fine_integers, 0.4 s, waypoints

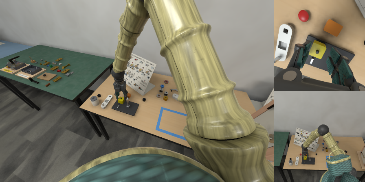R 699 -57 81, 1 0 -100, -49 -87 -1, 55. Base. Head -16 45. Camera 128 -22 698, 68 -19 -71, -27 -96 0
69862,-5674,8076,-30324,8024,-100,5542,0,0,0,-2783,7862

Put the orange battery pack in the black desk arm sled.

71935,-7723,9426,-31359,-150,-104,5945,32,0,0,-2765,7858
